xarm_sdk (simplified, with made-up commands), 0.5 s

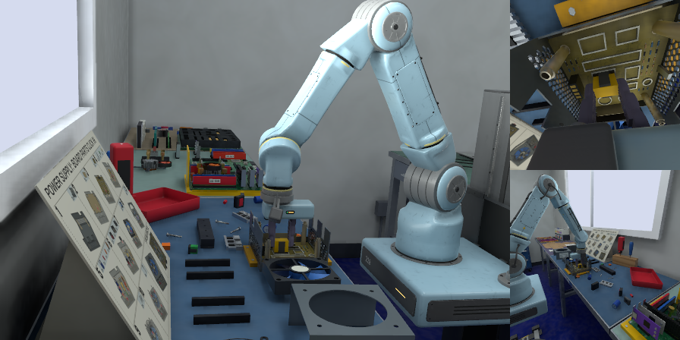R 458 75 38, -1 0 -100, -100 1 1, 29. Base. Camera 693 1067 411, -18 -96 -21, -98 17 6
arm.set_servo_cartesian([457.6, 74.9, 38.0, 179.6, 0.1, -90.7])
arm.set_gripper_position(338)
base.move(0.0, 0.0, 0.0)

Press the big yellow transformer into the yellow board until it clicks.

arm.set_servo_cartesian([457.8, 75.5, 28.1, 180.0, 0.0, -90.6])
arm.set_gripper_position(0)
base.move(0.0, 0.2, 0.0)
